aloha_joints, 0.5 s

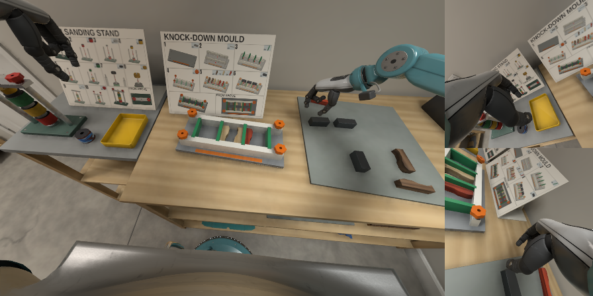R joints 104 54 -101 78 108 -48 -23, 616 -300 925, 0 0 -100, 75 66 -1, 23, tips 15 21 124, 15 74 126, 6 43 74. L joints 120 75 -75 119 79 -97 55, 466 363 1125, 1 0 -100, -97 -25 -1, 26, tips 15 -18 124, 15 -76 125, 6 -43 74. Torso joints 247. Base. Camera 164 5 1290, 57 4 -82, 7 -100 0
[2.094, 1.300, -1.317, 2.077, 1.379, -1.685, 0.958, 0.27, 0.015, -0.018, 0.124, 0.015, -0.076, 0.125, 0.006, -0.043, 0.074, 1.819, 0.938, -1.763, 1.369, 1.878, -0.842, -0.405, 0.24, 0.015, 0.021, 0.124, 0.015, 0.074, 0.126, 0.006, 0.043, 0.074, 0.247, 0.000, 0.000, 0.000]

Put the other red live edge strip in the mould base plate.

[2.092, 1.301, -1.319, 2.078, 1.377, -1.683, 0.959, 0.27, 0.015, -0.018, 0.124, 0.015, -0.076, 0.125, 0.006, -0.043, 0.073, 1.914, 0.942, -1.916, 1.376, 1.415, -0.795, 0.499, 0.24, 0.015, 0.021, 0.124, 0.015, 0.074, 0.126, 0.006, 0.043, 0.073, 0.248, 0.000, 0.000, 0.000]
